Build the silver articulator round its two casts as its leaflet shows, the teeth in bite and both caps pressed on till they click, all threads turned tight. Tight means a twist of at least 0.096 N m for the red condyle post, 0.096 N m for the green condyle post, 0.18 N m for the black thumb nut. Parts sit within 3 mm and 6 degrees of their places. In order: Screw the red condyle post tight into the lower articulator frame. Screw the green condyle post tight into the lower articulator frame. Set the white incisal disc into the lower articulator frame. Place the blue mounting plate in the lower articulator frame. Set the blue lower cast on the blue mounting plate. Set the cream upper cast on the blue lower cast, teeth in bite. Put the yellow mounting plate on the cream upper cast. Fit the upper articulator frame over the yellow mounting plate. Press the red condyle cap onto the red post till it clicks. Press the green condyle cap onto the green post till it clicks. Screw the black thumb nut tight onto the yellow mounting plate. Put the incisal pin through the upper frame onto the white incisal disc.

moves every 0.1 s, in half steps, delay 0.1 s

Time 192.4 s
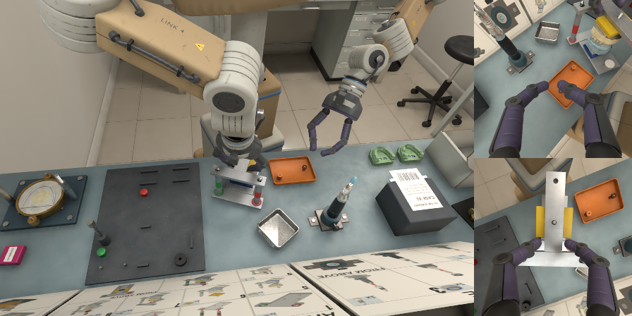C550 R505630350508595529596500473037t500473646i500526646e454538339 L556634367461574445418500558012t500515646i500486647e620568447

R456460509494522500500t500504499i500494499
R426462512489538503500t500501500i500499500
R399472516484556504500t500505499i500492498
R381480517479572504500t500499501i500502501e363484530
R375496516479582501500i500502501
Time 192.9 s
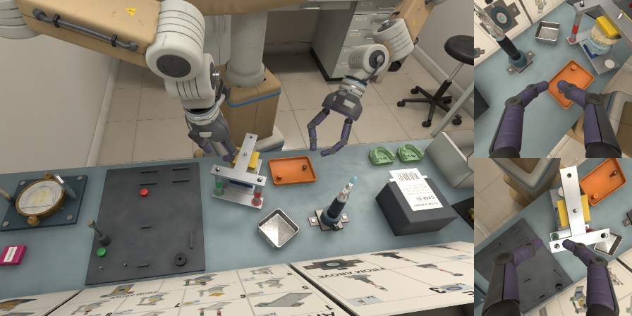C550 R488622352515598516583497444028t500476645i500522646e433534340 L555634367461574445418500558012t500515646i500486647e620568447

R378512514482586495500
R384530508486588488500t500499500
R385540504489592483500
R385544501492592477500
R393542497491588476500
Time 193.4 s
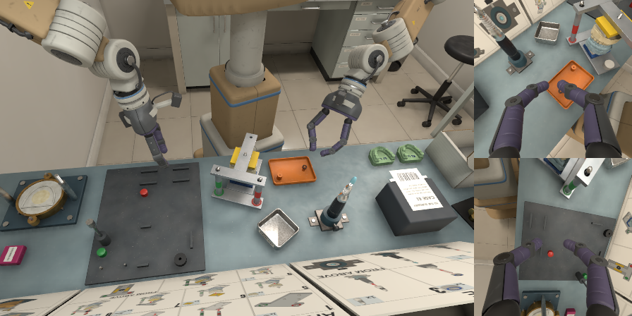C550 R458629353523596487517483403034t500474646i500525647e397531359 L555634367461574445418500558012t500515646i500486647e620568447

R414538493489588474500
R442534491491586476500
R475530491491588479500
R499526490491586479500
R513526490488586476500e534576484
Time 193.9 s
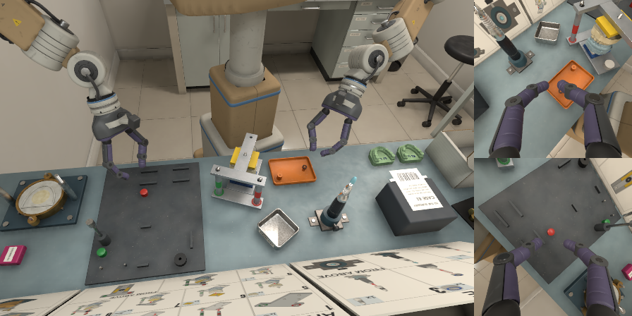C550 R441638350521590462439481423034t500474646i500525647e387530371 L555634367461574445418500558012t500515646i500486647e620568447

R516524491487584474500
R517522489485578473500
R517522492484570471500
R514516495485552478500
R511510497489534486500
